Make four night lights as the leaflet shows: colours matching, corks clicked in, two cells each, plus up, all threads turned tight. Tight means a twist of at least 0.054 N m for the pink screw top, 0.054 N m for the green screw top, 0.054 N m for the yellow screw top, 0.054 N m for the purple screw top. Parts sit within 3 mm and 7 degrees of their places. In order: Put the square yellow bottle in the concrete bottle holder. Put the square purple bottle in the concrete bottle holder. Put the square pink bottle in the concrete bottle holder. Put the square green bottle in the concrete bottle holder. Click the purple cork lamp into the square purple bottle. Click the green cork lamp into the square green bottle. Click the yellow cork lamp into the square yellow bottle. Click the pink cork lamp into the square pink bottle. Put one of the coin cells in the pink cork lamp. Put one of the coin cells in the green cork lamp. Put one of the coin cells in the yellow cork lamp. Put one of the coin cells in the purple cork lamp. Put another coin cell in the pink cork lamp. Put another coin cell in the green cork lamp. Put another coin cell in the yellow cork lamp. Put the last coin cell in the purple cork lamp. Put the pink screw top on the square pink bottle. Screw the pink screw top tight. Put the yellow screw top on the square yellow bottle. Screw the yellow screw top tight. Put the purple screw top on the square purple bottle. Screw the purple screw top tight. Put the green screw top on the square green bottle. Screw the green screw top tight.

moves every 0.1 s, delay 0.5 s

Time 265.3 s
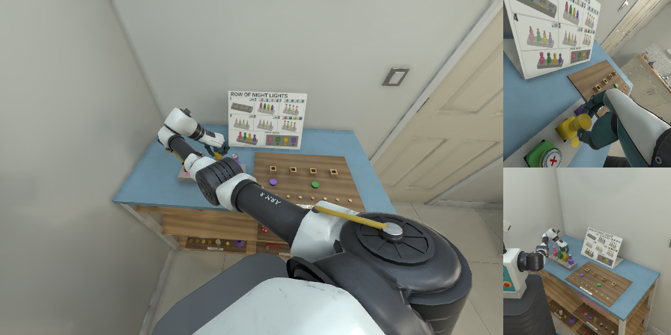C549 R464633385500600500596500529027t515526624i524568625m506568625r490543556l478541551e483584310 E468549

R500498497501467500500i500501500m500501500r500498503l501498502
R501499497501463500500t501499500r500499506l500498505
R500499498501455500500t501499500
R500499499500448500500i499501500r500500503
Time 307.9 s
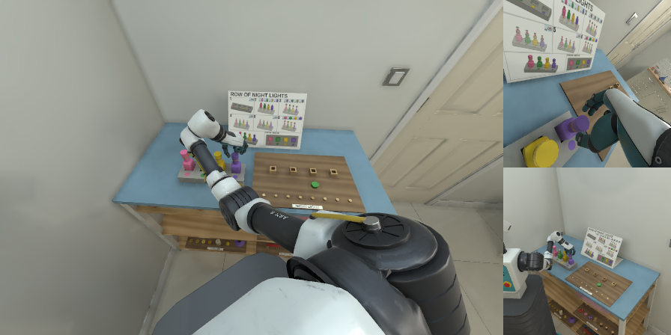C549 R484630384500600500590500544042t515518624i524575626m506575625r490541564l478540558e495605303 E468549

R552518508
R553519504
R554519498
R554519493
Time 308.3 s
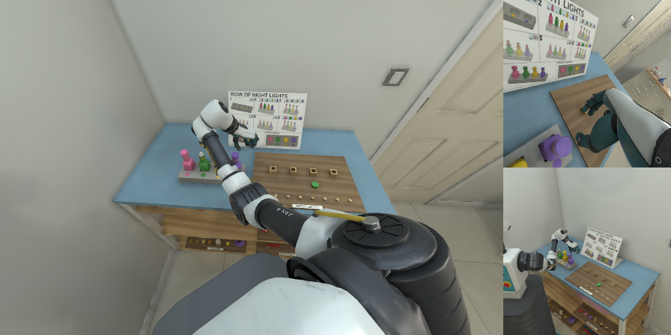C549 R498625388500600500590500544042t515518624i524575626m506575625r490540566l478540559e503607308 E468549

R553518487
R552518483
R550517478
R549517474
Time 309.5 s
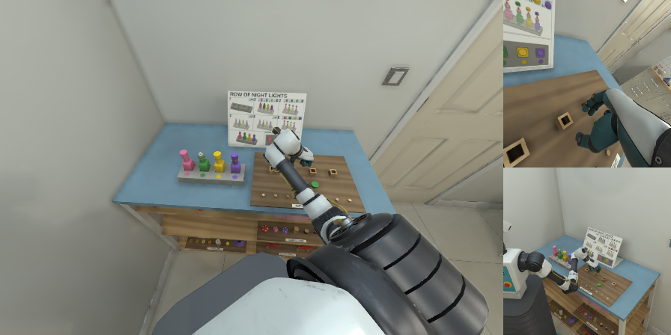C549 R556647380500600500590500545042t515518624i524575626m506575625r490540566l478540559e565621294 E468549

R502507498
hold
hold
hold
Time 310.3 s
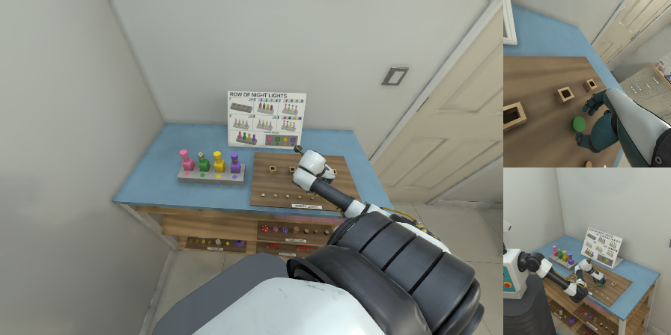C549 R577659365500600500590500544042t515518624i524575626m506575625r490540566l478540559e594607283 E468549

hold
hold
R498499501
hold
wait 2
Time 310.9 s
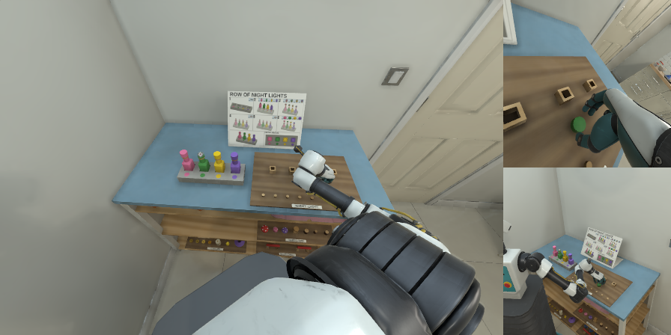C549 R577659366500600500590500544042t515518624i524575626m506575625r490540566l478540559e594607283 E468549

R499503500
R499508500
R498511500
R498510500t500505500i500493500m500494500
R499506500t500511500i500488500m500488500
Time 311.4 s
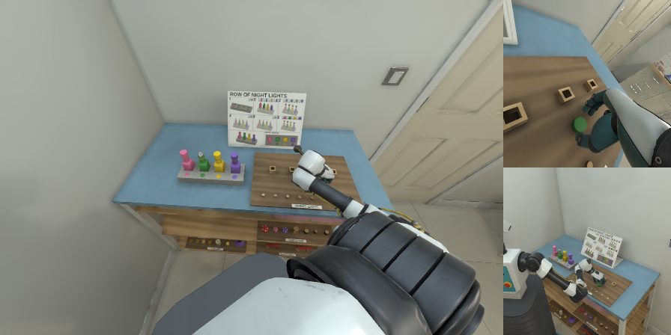C549 R577659366500600500590500544042t515518624i524575626m506575625r490540566l478540559e593608283 E468549

R499503499t500508500i500495500m500492500
R499500500t500505499i499497499m500498499
Rt501512497i499496498m500497498r500500497l501500498
Rt502518495i499491498m500492497
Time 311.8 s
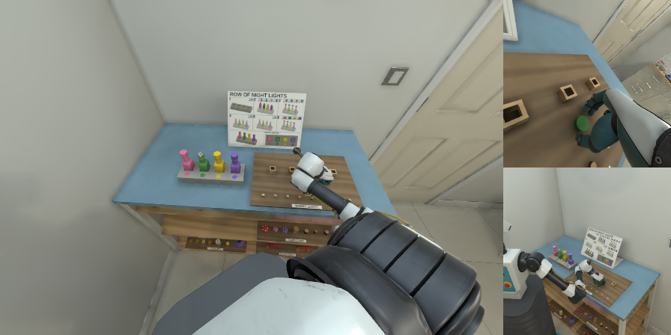C549 R577662366500600500590500544042t515518624i524575626m506575625r490540566l478540559e591610282 E468549

Rt502518495i499491498m500492497r500500497l501500497
Rt501518495i499490497m499490496r500500497
Rm499490497l501500498
Rr500500497l500500498
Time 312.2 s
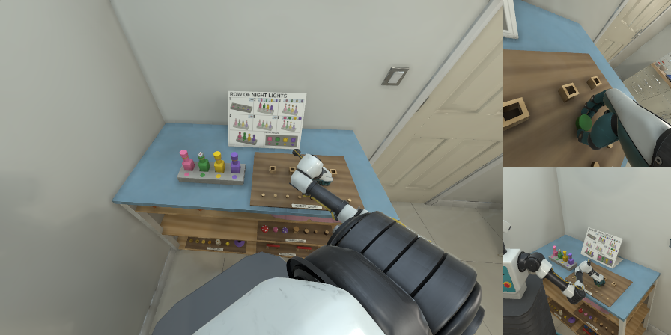C549 R577664366500600500590500544028t515525624i524568625m506569625r490540566l478540559e590612281 E468549

R498496500500499500500i498491498l500500498
R496491500500498500500t502515496i499493498m500492497r500501497l500500498
R488485503500495500500t501513497i499494499m500494498r500501497l500501498
R475479507500489500500l500501498
R463477510500484500500r500501498l500501498
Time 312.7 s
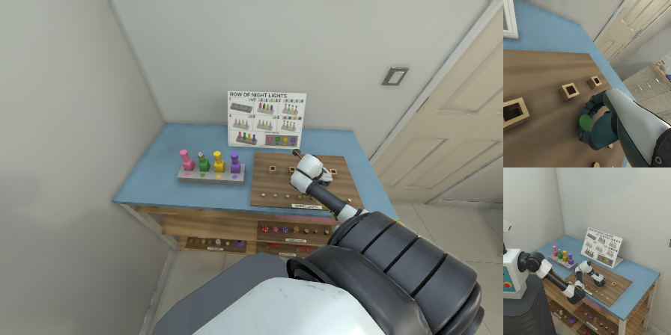C549 R577664366500600500590500544026t515526624i524566625m506568625r490540561l479540556e590612281 E468549

R456476512500482500500
R454479513500482500500t501514497r500501499l500501499
R453480514500480500500r500502499
R451479514500479500500
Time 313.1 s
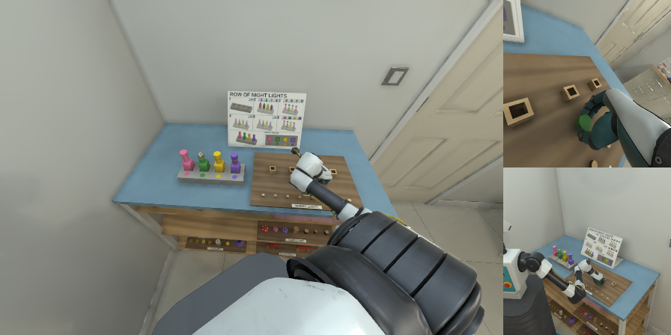C549 R574661367500600500588500548026t515526624i524566625m506568625r490541558l478540553e590611282 E468549

R449477514500480500500
R448476514501481500500
R449477514501483500500
R457481512500486500500
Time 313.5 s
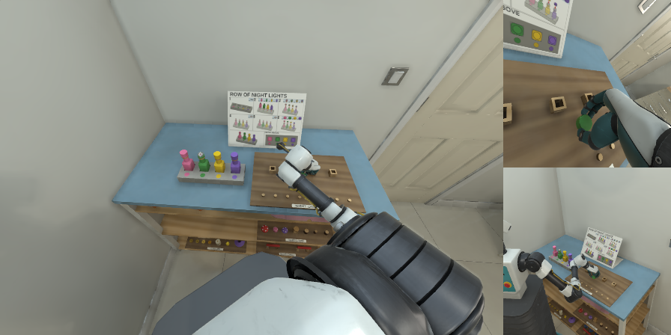C549 R558652371500600500573500568026t515526624i524566625m506568625r490542556l478541551e580618284 E468549

R469486509500490500500
R483492504500494500500
R493496501
R498498499
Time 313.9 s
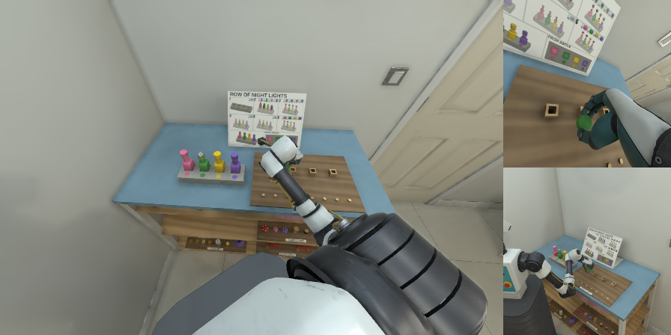C549 R541645376500600500555500583026t515526624i524567625m506568625r490543556l478542551e562625288 E468549

hold
hold
hold
hold
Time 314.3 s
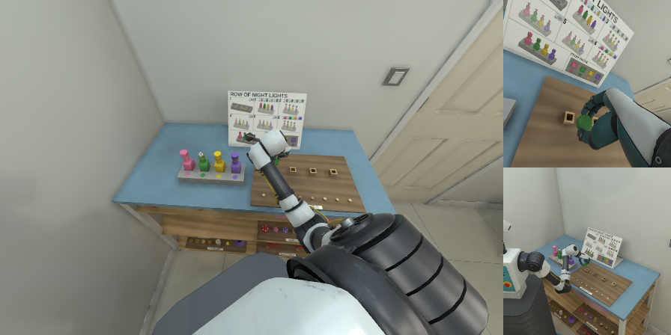C549 R528639380500600500542500591026t515526624i524567625m506568625r490543556l478542551e548627292 E468549

R500499498
hold
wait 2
B500500501
R499498499 B500500511
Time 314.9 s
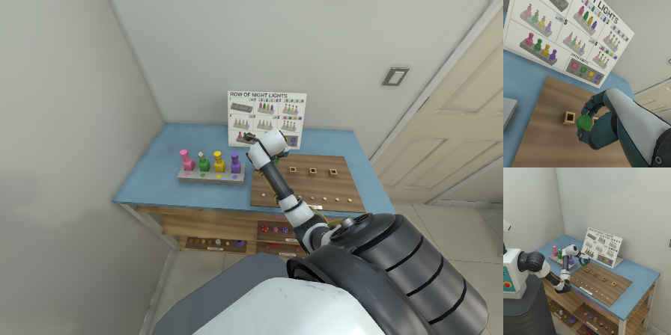C549 R528640380500600500542500591026t515526624i524567625m506568625r490543556l478542551e548627292 E468549

B500500528
B500500546
B500500556
B500500558
B500500549
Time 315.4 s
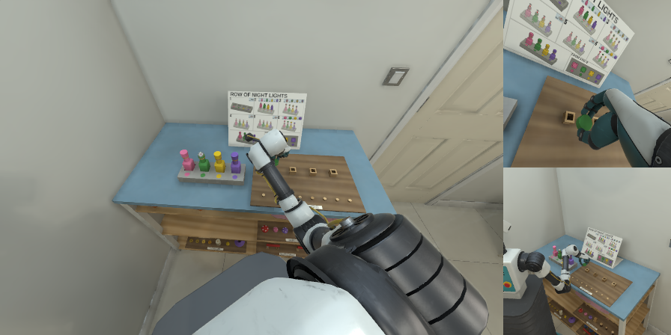C549 R528640380500600500542500591026t515526624i524567625m506568625r490543556l478542551e548627292 E468549

B500500532
hold
hold
hold
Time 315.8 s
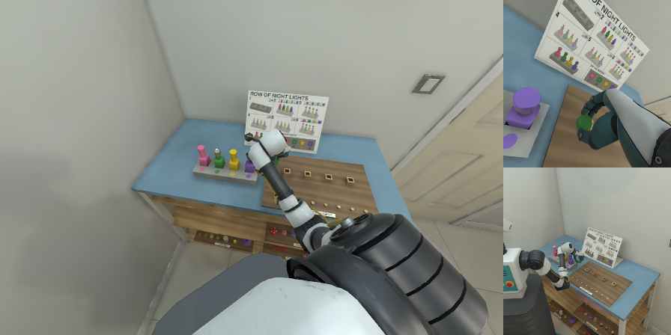C549 R528640380500600500542500591026t515526624i524567625m506568625r490543556l478542551e549627291 E468549

hold
hold
hold
R499491499
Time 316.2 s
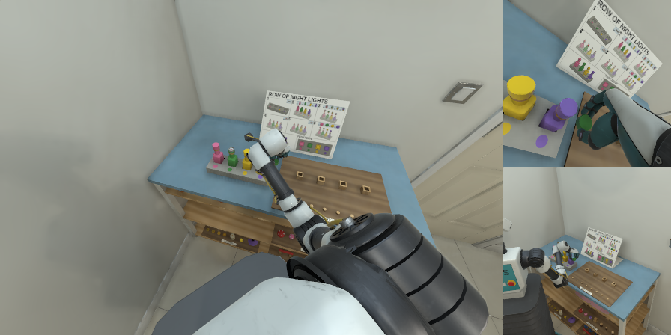C549 R528640380500600500542500591026t515526624i524567625m506568625r490543556l478542551e548627292 E468549

R497483499
R492469502
R484461504500498500500
R475464506500492500500
R466474508500485500500
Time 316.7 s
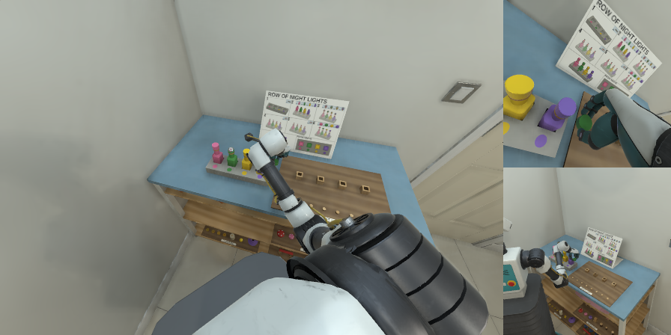C549 R528640380500600500542500591026t515526624i524567625m506568625r490543556l478542551e548627292 E468549

R458485511500480500500t500514496m501493498
R452491513500479500500
R449495513500479500500
R447495514500479500500
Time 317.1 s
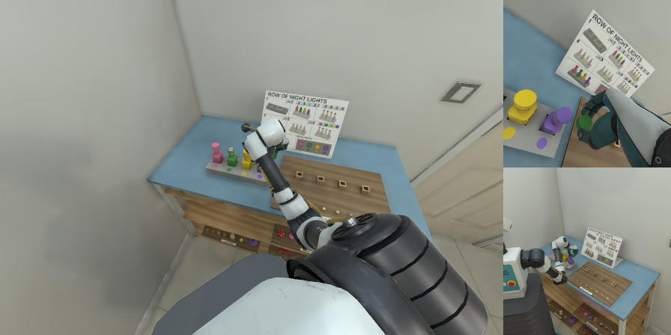C549 R524628381500600500540500592026t515526624i524567625m506568625r490543556l478542551e543625297 E468549

R447495514501481501500t501516496i498492498m499492497
R447496514501482501500t502518495i498491498m499491497
R452499512501482501500t502519495
R459501510501483500500
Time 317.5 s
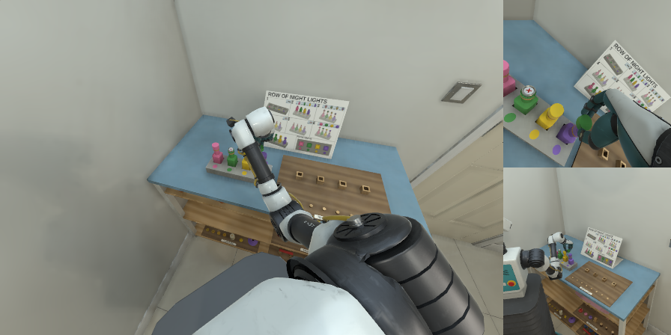C549 R508623386500600500516500599026t514526624i524567625m507568625r490543556l478542551e530622301 E468549

R475506506501489500500i499491497
R487508502500494501500
R497507499
hold
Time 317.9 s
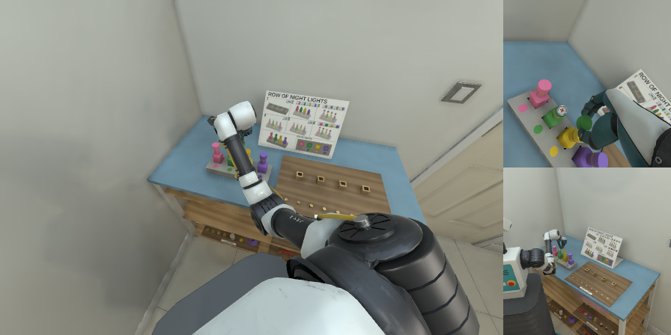C549 R487622392500600500489500599026t514526624i523566625m506568625r490543556l478542551e515616304 E468549

hold
hold
hold
R498503499
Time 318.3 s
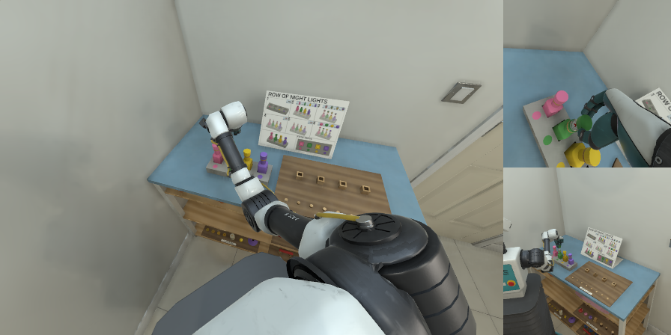C549 R478625394500600500475500597026t514527624i524566625m506568625r490543556l478542551e510613305 E468549

R497508499
R498512498
R499512498501500499500t503519495m500490497
R500510498
R500508499
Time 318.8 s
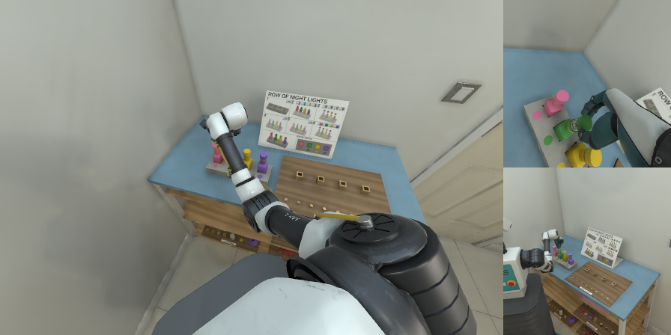C549 R478625394499600500475500597026t514527624i524566625m506568625r490543556l478542551e510614305 E468549

hold
R499501499
hold
hold
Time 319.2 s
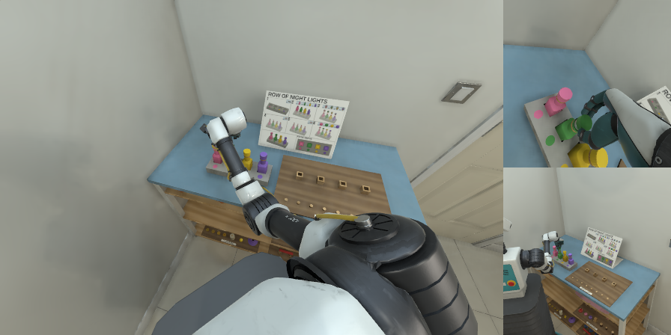C549 R478630394500600500475500597026t514527624i524566625m506568625r490543556l478542551e510615303 E468549

hold
R500499499500506500500
R500499499500515500500
R499499499500530500500
R499499500500542500500
R499500500500550500500
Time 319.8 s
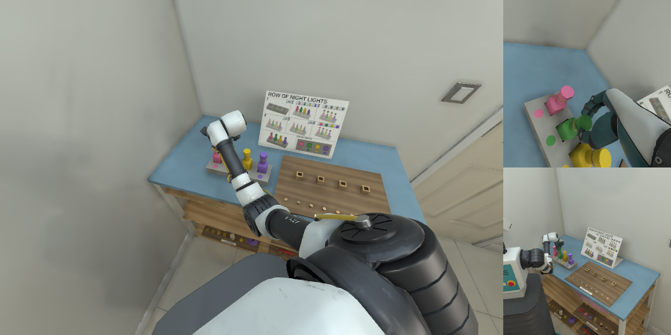C549 R477632394500600500475500597026t515527624i524566625m506568625r490543556l478542551e510615303 E468549

R500499500500551500500
R500499500500551500500
R500499500500550499500
R501499500500546499500
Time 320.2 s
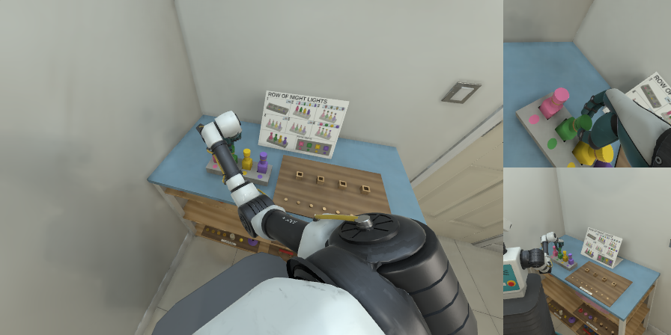C549 R477632395500600500501500600026t515527624i524566625m506568625r490543556l478542551e507614302 E468549

R501499500500540499500
R501499500500534500500t502513497i499495499m500494498
R501499499500528500500t501503500i500499500m500498500
R501499499500520500500t500498500i500502500m500501500
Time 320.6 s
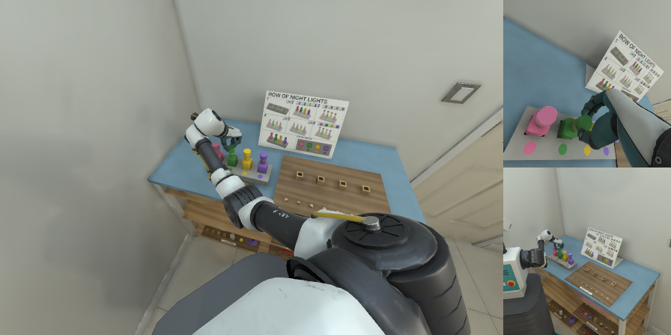C549 R478632395499600500564500577026t515526624i524566625m506568625r490543556l478542551e497606305 E468549

R501499498500511500500t500497500i500504500m500504500
R500499498500502500500t500495500i500506500m500506500r500499501l500500501
R500498496500492500500t501495500i500505500r500498504l501498503
R500498495501483500500t501497500i500503500l500499503
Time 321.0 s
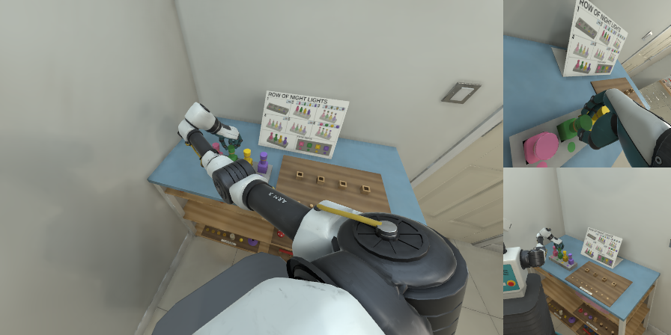C549 R478632396500600500594500534026t514526624i524566625m506568625r490543556l478542551e491590314 E468549

R501498494501473500500r500499507l501498505
R501498496500465500500i500501500r500499505l500500503
R501498498500460500500m500499499r500499504l500500503
R500499499500452500500r500500502l500500502
